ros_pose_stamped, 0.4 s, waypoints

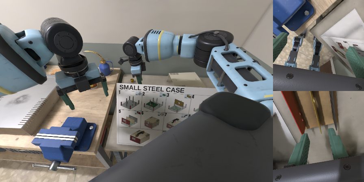R 540 -316 149, -11 -16 -98, 82 -57 0, 36. L 431 -31 267, 0 0 -100, 0 -100 0, 110. Base. Camera 121 -42 565, 61 -36 -70, -51 -86 0
right_pose: {position: {x: 0.5401, y: -0.3164, z: 0.1494}, orientation: {x: 0.882, y: 0.461, z: -0.089, w: 0.047}}
right_gripper: {position: 0.0355}
left_pose: {position: {x: 0.4310, y: -0.0313, z: 0.2671}, orientation: {x: 1.000, y: 0.001, z: 0.000, w: 0.000}}
left_gripper: {position: 0.1100}
base: {forward: 0.0000, left: 0.0000, turn_left: 0.000}

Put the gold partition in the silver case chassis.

right_pose: {position: {x: 0.5399, y: -0.3152, z: 0.0740}, orientation: {x: 0.880, y: 0.465, z: -0.086, w: 0.045}}
left_pose: {position: {x: 0.4312, y: -0.0312, z: 0.2673}, orientation: {x: 1.000, y: 0.001, z: 0.000, w: 0.000}}
base: {forward: -0.0001, left: 0.0000, turn_left: 0.000}
